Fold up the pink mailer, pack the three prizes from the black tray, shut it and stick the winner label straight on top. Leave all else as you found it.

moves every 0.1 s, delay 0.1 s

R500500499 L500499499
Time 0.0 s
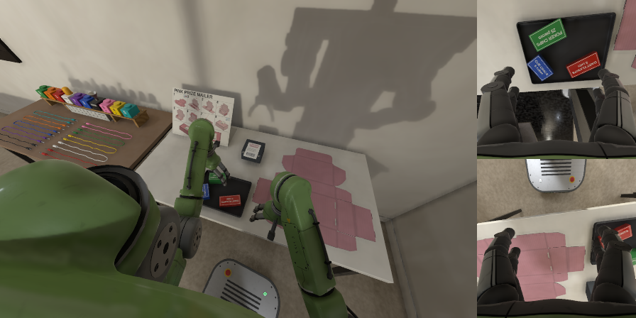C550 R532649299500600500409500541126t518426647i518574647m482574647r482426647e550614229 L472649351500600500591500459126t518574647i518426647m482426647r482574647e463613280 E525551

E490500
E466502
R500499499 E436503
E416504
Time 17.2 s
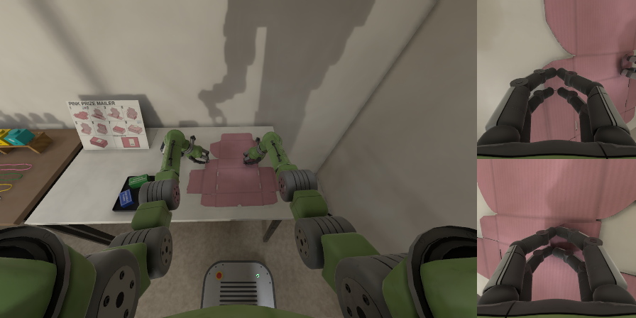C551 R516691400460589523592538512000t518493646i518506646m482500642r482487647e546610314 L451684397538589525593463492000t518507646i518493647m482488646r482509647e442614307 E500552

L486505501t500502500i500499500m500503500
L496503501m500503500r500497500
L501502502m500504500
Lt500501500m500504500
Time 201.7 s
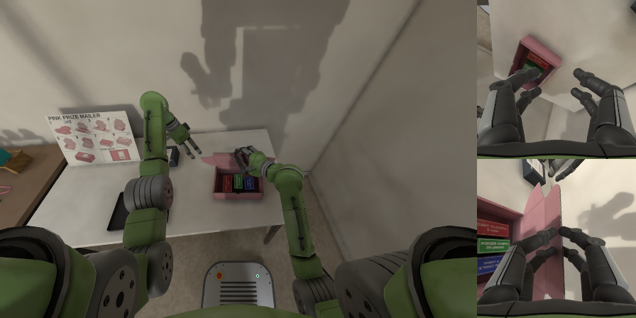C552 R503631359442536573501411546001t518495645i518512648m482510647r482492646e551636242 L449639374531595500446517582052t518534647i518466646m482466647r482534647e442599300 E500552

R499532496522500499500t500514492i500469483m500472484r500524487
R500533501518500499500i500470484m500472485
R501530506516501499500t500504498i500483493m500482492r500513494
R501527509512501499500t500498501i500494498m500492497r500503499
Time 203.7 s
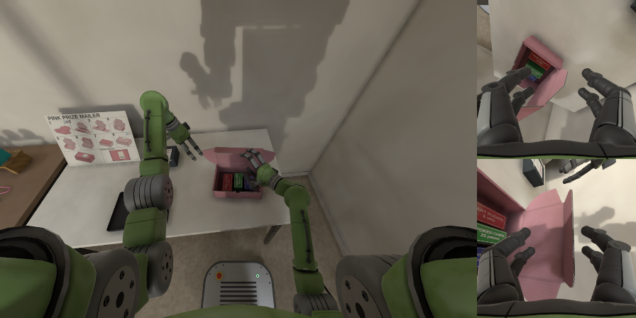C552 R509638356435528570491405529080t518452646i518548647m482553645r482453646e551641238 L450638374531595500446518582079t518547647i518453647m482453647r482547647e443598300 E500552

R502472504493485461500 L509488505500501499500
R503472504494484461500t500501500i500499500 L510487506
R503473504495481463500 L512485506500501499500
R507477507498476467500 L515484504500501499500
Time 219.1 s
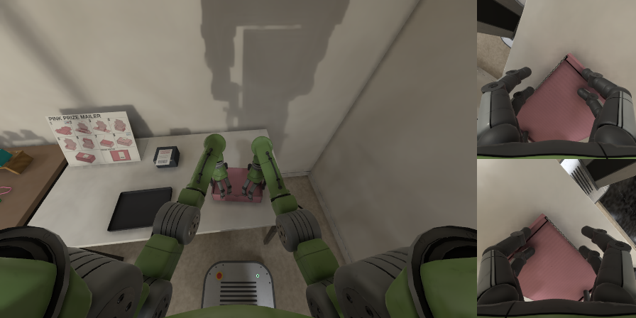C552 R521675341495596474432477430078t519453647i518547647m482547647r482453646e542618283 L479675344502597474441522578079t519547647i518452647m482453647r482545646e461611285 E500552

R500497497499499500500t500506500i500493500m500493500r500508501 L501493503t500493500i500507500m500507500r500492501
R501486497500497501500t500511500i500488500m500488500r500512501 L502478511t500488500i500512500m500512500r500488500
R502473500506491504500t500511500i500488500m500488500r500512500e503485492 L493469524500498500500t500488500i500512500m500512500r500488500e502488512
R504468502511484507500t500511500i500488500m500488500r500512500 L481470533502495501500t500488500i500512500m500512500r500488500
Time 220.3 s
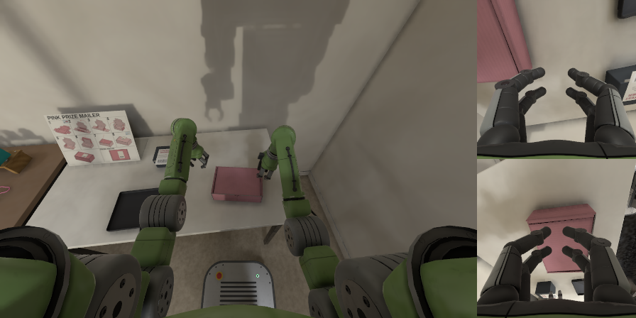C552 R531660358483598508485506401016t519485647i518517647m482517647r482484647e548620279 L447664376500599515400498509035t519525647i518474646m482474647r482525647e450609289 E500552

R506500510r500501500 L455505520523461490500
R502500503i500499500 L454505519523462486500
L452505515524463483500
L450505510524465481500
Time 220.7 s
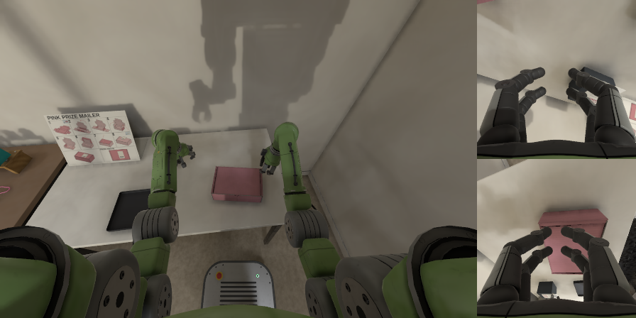C552 R533660363483598509487507401013t519486646i518515647m482515647r482485646e548620283 L428666386497590544413520454035t519526646i518474646m482474647r482525647e445616283 E500552

L449505502524467478500
L450505494524469475500
L452506483524471473500
L455507474524473472500
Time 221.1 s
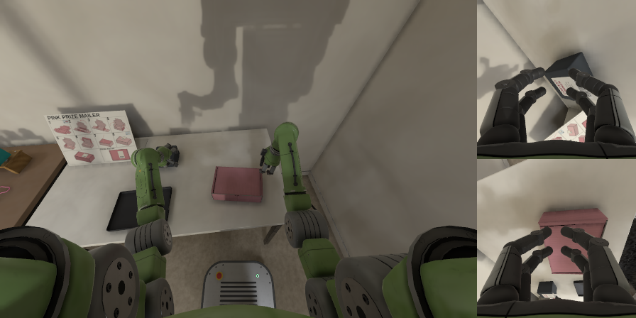C552 R533660363483598510486507401013t519486646i518515647m482515647r482485647e549620283 L406668389496571570457562434035t519526646i518474646m482474647r482525647e440623274 E500552

L467513469520480477500
L481518469514487484500
L499520476507493492500
L514519485
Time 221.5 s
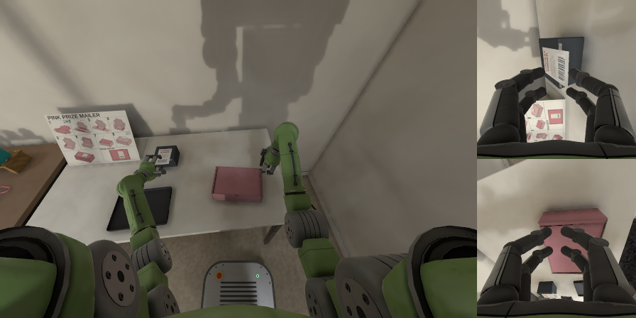C552 R534660364483598510486508401013t519486646i518515647m482515647r482485647e549620283 L392673378493551586502586449035t519526646i518474646m482474647r482525647e441631262 E500552

L515512493501500500500
L507504497
hold
hold
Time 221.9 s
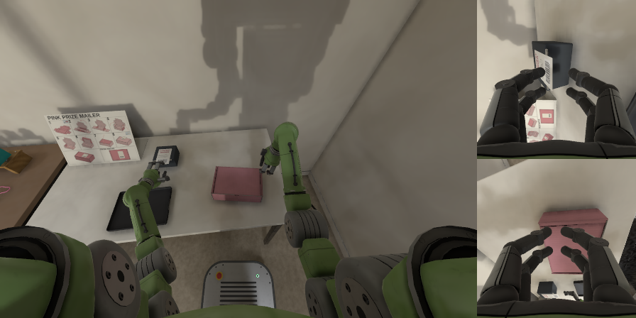C552 R533660364483598510486507401013t519486646i518515647m482515647r482485647e548620283 L396678375493549587504587451035t519526646i518474646m482474647r482525647e444633258 E500552

hold
L500499499
R501499499
L500498499
hold
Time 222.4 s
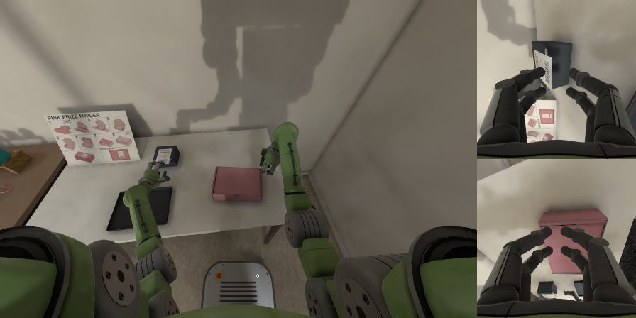C552 R533660364483598510486507401013t519486646i518515647m482515647r482485647e549620283 L396678375493549587504587451035t519526646i518474646m482474647r482525647e444633258 E500552

hold
hold
L500503512i500501500m500502500r500498500
L498506525t500496499i500507498m500507498r500492498
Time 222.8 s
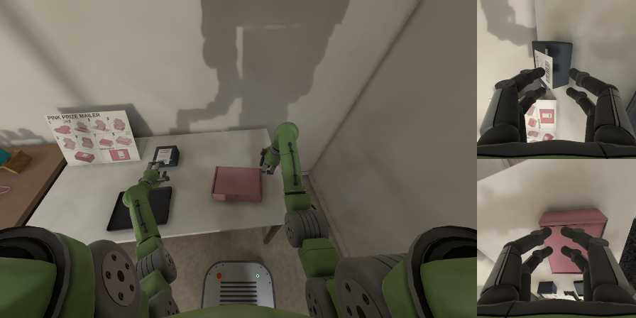C552 R534660364483598510486507401013t519486646i518515647m482515647r482485647e549620284 L396678375493549587504587451035t519526646i518474646m482474647r482525647e444633258 E500552

L498505529t500499500i500502500m500501500r500499500
R500499500 L498502525t500497500i500505499m500505499r500495499
L499500514t500501501i500498501m500498501r500503501
hold
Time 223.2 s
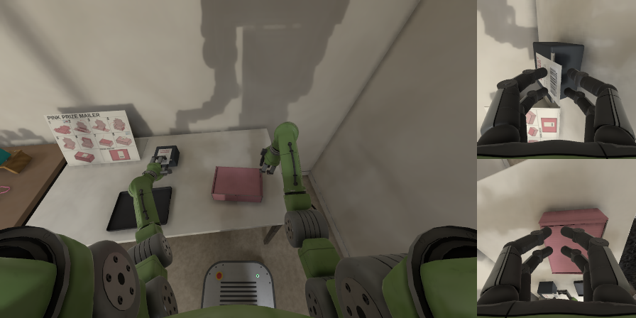C552 R534660364484598510486507401013t519486646i518515647m482515647r482485647e549620283 L395680387493549587504587451029t519523646i518478646m482479646r482521646e439632267 E500552

hold
R501499498
L501499499t500497500i500502500m500503500r500497500
Lt500495500i500505500m500505500r500495500
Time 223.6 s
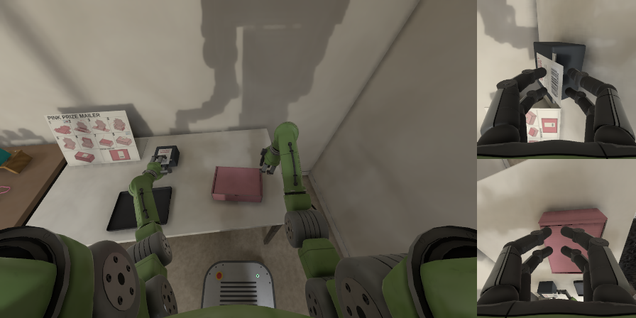C552 R533659364483598510486508401013t519486646i518515647m482515647r482485647e548620284 L394680387493549587504587451032t519524647i518476646m482477647r482524647e438632268 E500552

Lt500495500m500505500r500494500
Lt500495500i500505500m500505500r500494500
Lt500495500i500505500m500505500r500494500
Lt500495500i500505500m500505500r500494500
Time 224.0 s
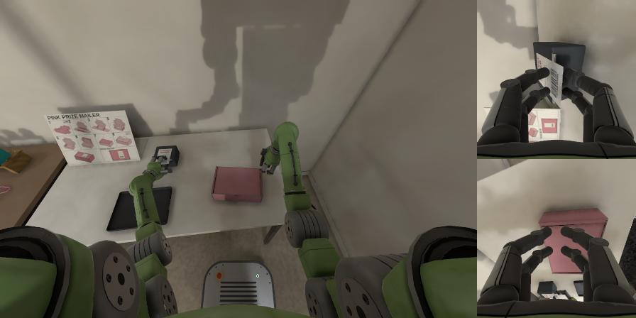C552 R534660363483598510486507401013t519486646i518515647m482515647r482485647e549620283 L395680387493549587504587451020t519518647i518482646m482482647r482517647e439632268 E500552

Lt500495500i500505500m500505500r500494500
Lt500495500i500505500m500505500r500494500
Lt500495500i500505500m500505500r500494500
Lt500495500i500505500m500506500r500494500
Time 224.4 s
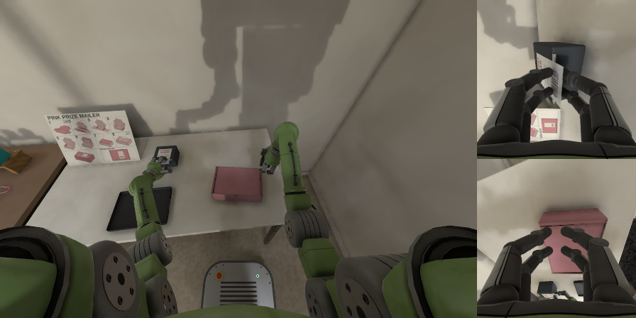C552 R534660364483598510486507401013t519486646i518515647m482515647r482485647e549620283 L395680387493549587504587451008t519511647i518488647m482488647r482510647e439632268 E500552

Lt500495500i500505500m500506500r500495500
Lt500495500i500505500m500501500
Lt500498499i500503499m500504498r500496498
Lt500495497i500508496m500510495r500491495
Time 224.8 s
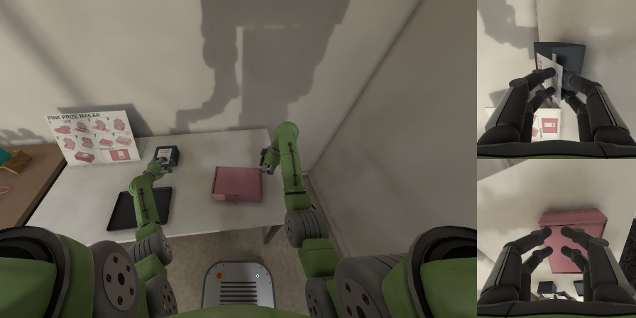C552 R533659364483598510486508401013t519486646i518515647m482515647r482485647e549620284 L395680387493549587504587451000t519507647i518491648m482490648r482506648e438632268 E500552

L500499499t500494496i500511494m500513494r500489494
L500495495
L501490489499499500500r500491496e505502492
L501486485i500509496m500511495e506501488
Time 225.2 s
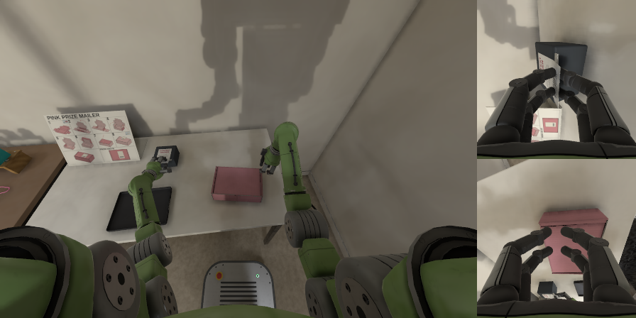C552 R534660363483598510486507401013t519486646i518515647m482515647r482485647e549620283 L395679386493549587504587451000t519505646i518492646m482492647r482504646e439632267 E500552

L501480485e506498489
L501477487m500511495e505497490
L501475488
L501473491
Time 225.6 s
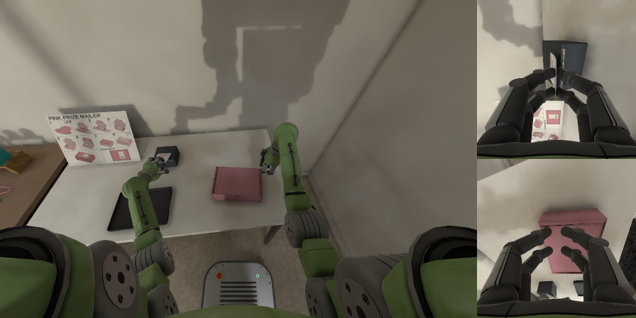C552 R534660364483598510486508401013t519486646i518515647m482515647r482486647e549620284 L395671380492550586505587450000t519505645i518493646m482492647r482504646e442632263 E500552

L501470494
L501469496
L501471500
L504480518
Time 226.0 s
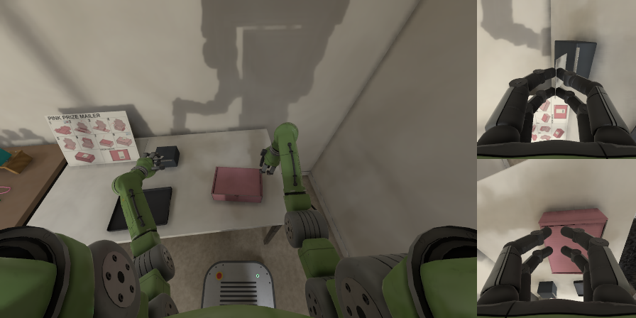C552 R534660364483598510486507401013t519486646i518515647m482515647r482486647e549620283 L395659378492550586505587450000t519505645i518493646m482492647r482504646e443630259 E500552

L509488537
L517493543499501500500
L525494541
L530493537500501500500
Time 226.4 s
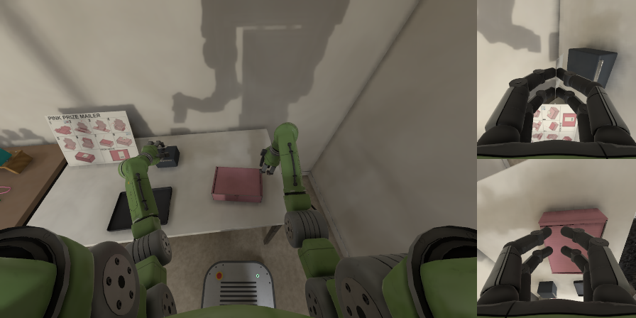C552 R534660364484598510486507401013t519486646i518515647m482515647r482486647e549620283 L400654393493551586504586449000t519505645i518493646m482492647r482504646e440627269 E500552

L534493532500502500500
L539493528499502500500
L541493525499502500500
L544494519499503500500
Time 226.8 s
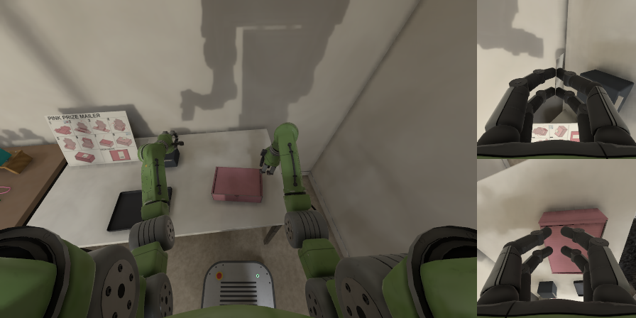C552 R533660363484598510486508401013t519486646i518515647m482515647r482486647e549620283 L416651407495552586503586449000t519505645i518493646m482492647r482504646e441623279 E500552

L546495513t500497499i500509496m500512495r500492497
L547496504500502500500
L547496494500503500500
L545497485
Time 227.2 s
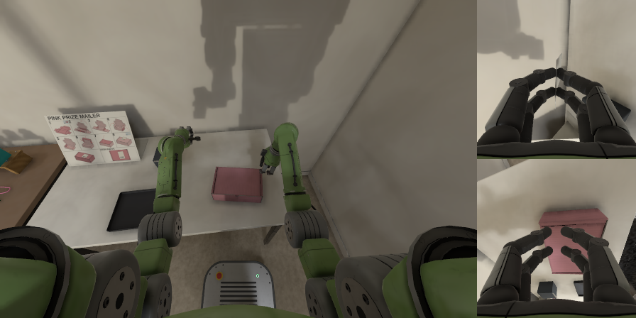C552 R533660363483598510486507401013t519486646i518515647m482515647r482486647e548620283 L436650412497552585501585448000t519505646i518493646m482493647r482505646e447621282 E500552

L543499479499502500500
L542500474499502500500
L540501472500502500500
L539502471500502500500
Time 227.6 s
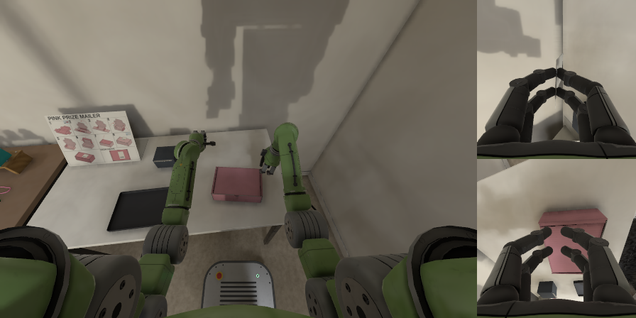C552 R533660363483598510486507401013t519486646i518515647m482515647r482486647e548620283 L454650403500553585500585447000t519506646i518493646m482493647r482505646e452623274 E500552

L538502470499502500500
L537503469499502500500
L535503468500502499500
L534503467500502499500
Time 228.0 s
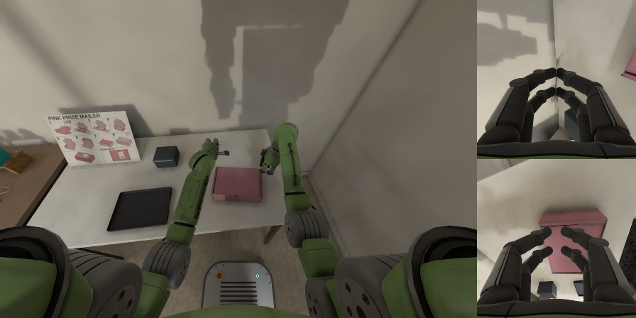C552 R533660364483598510486507401013t519486646i518515647m482515647r482486647e548620283 L471651389502554584498584446000t519506646i518493646m482493647r482505646e455625263 E500552

L534504465499502500500
L533505464499502500500
L531504463
L529504462500501500500
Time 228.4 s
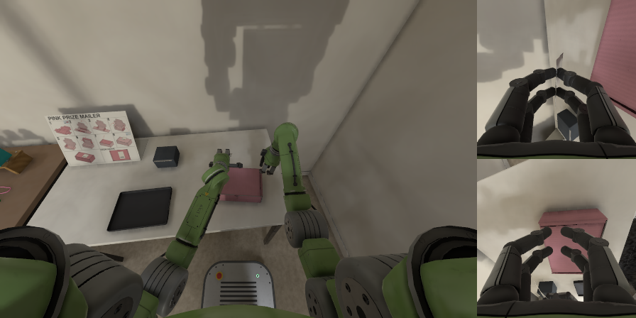C552 R533660364483598510486507401013t519486646i518515647m482515647r482486647e548620283 L486653374504554584497584446000t519506646i518493646m482493647r482505646e454626252 E500552

L527505462500501500500
L523505466
L518504472
L514503476
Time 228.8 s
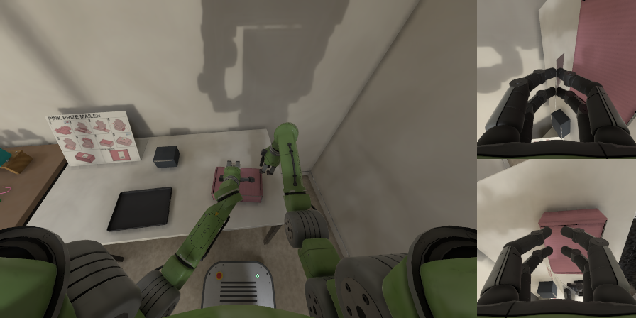C552 R533660364483598510486507401013t519486646i518515647m482515647r482486647e548620284 L497655359504554584497584446000t519506646i518493646m482493647r482505646e450627244 E500552

L511503481
L506502489
hold
hold
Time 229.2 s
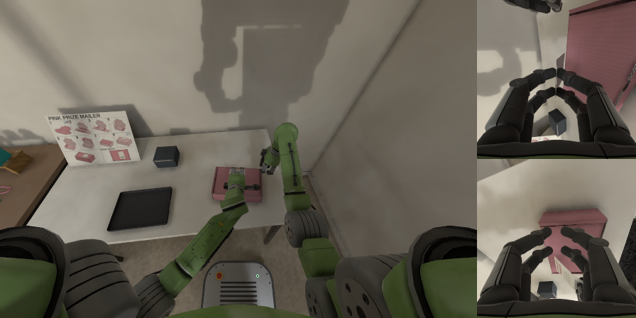C552 R533660364483598510486507401013t519486646i518515647m482515647r482486647e548620284 L501656353505554584497584446000t519506646i518493646m482493647r482505646e448627242 E500552

hold
L500506499
L500513498
L499518497
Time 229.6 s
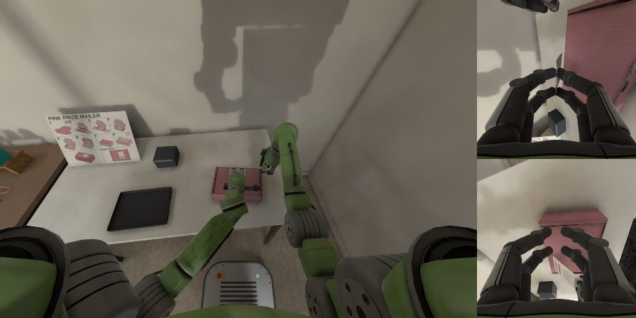C552 R533660364483598510486507401013t519486646i518515647m482515647r482486647e548620284 L501658353505555584497584445000t519506646i518493646m482493647r482505646e448627242 E500552

L499520496
L500521492
L500521488
L499520489
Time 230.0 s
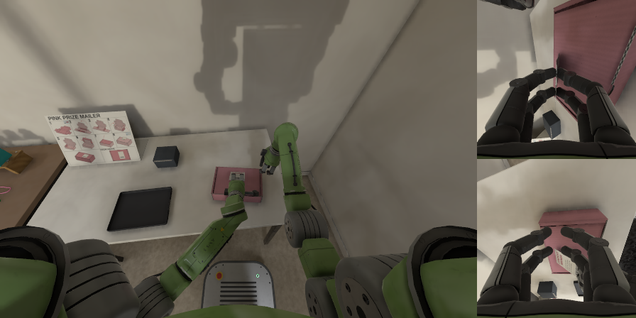C552 R533660364483598510486507401013t519486646i518515647m482515647r482486647e548620284 L500667350505555584497584446000t519506646i518493646m482493647r482505646e447629240 E500552

R497500500 L499518491
R485502505500499497500 L499515494
R470505512500498493500 L500511497
R456509518500496490500 L499506498
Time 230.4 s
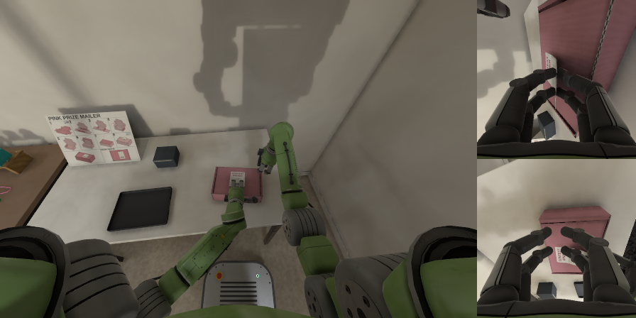C552 R529661366486599509488508401013t519486646i518515647m482515647r482486647e547620285 L500674347505554584497584446000t519506646i518493646m482493647r482505646e445631239 E500552

R447512520500496489500 L499501499
R445518514501497492500
R450525507501498495500
R468530502
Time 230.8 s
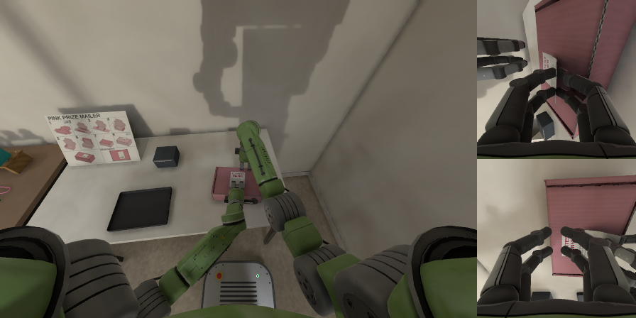C552 R508668373500600508494508401013t519486646i518514647m482515647r482486647e535616294 L500675347505555584497584445000t519506646i518493646m482493647r482505646e445631239 E500552

R487529500
R497522498
R500513497
R501511491
